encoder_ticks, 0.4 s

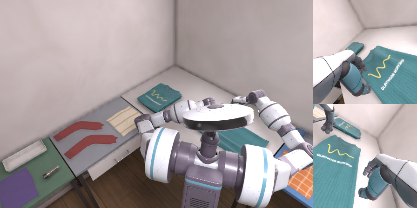R joints 78 40 -52 89 67 -65 -7, 820 -163 130, 0 -1 -100, 72 70 0, 48, tips 21 24 153, 30 92 155, 6 92 154. L joints 77 31 -63 114 24 -115 94, 687 91 142, 1 0 -100, -79 -61 -1, 48, tips 21 -24 153, 30 -92 154, 6 -92 154. Torso joints 480. Base. Camera -476 8 1292, 70 26 -66, 30 -95 -5
2931,2504,1453,3065,2808,1310,1967,48,21,24,153,30,92,155,6,92,154,2921,2400,1334,3345,2321,740,3121,48,21,-24,153,30,-92,154,6,-92,154,480,0,0,2048

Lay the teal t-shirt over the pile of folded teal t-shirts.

2937,2471,1441,3020,2863,1311,1845,48,21,23,153,30,92,155,6,92,154,3097,2370,1098,3318,2506,733,3428,48,22,-23,153,30,-91,154,6,-92,154,480,0,0,2048
